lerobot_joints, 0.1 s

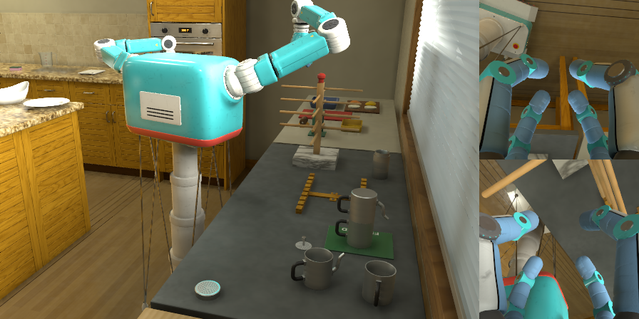R joints 108 79 -74 106 -60 104 24, 386 -297 430, 0 0 -100, -86 -50 0, 50, tips 0 -32 123, 31 0 123, 0 32 123, -32 0 123. L joints 59 89 -44 126 -78 95 118, 347 360 271, 1 0 -100, 41 91 0, 29, tips 0 21 123, 21 0 123, 0 -21 123, -21 0 124. Torso joints 541. Base. Camera -1293 -1088 664, 79 51 -33, 54 -84 0
{"right_j1.pos": 108.2, "right_j2.pos": 78.7, "right_j3.pos": -73.9, "right_j4.pos": 105.7, "right_j5.pos": -60.1, "right_j6.pos": 104.2, "right_j7.pos": 24.0, "right_grip.pos": 40, "right_thumb_x.pos": 0.0, "right_thumb_y.pos": -31.9, "right_thumb_z.pos": 122.7, "right_index_x.pos": 31.5, "right_index_y.pos": 0.0, "right_index_z.pos": 123.0, "right_middle_x.pos": 0.0, "right_middle_y.pos": 31.5, "right_middle_z.pos": 122.8, "right_ring_x.pos": -31.9, "right_ring_y.pos": 0.0, "right_ring_z.pos": 123.0, "left_j1.pos": 58.9, "left_j2.pos": 89.5, "left_j3.pos": -43.8, "left_j4.pos": 125.8, "left_j5.pos": -77.5, "left_j6.pos": 94.6, "left_j7.pos": 118.3, "left_grip.pos": 23, "left_thumb_x.pos": 0.0, "left_thumb_y.pos": 21.3, "left_thumb_z.pos": 123.2, "left_index_x.pos": 21.4, "left_index_y.pos": 0.0, "left_index_z.pos": 123.0, "left_middle_x.pos": 0.0, "left_middle_y.pos": -21.3, "left_middle_z.pos": 123.2, "left_ring_x.pos": -21.3, "left_ring_y.pos": 0.0, "left_ring_z.pos": 123.5, "t1.pos": 541.2, "forward.pos": 0.0, "left.pos": 0.0, "turn_left.pos": 0.0}

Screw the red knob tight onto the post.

{"done": true}
